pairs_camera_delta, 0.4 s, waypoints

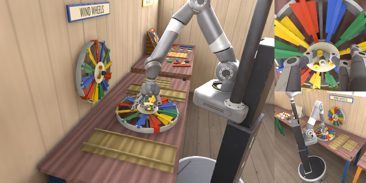R 73 100 1209, -5 88 46, -99 -10 9, 18, tips 0 -23 174, 30 101 174, 0 18 177, -30 95 176. Base. Camera 1520, 2 -89 -46

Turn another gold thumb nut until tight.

position x=+0 y=+0 z=+0 rotation rx=+0.0 ry=-0.1 rz=+0.0 grip=-15 thumb thumb_x=+0 thumb_y=+26 thumb_z=-11 index index_x=+0 index_y=-6 index_z=+2 middle middle_x=+0 middle_y=-41 middle_z=-23 ring ring_x=+0 ring_y=+0 ring_z=+0 | base forward=+0 left=+0 turn_left=+0.0
